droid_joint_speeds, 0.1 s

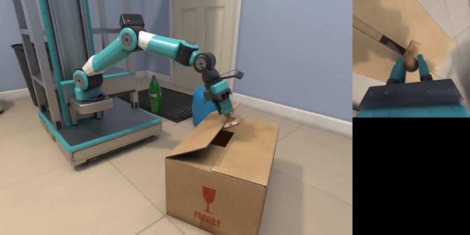R joints -22 51 58 0 42 132, 869 157 383, 44 17 -88, 86 -37 35, 30. Torso joints 30. Camera 1333 -479 674, -70 60 -39, 65 76 0

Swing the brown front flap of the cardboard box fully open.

[0.01, -0.40, 0.41, -0.03, 0.03, 0.02, 1.00, 0.000]
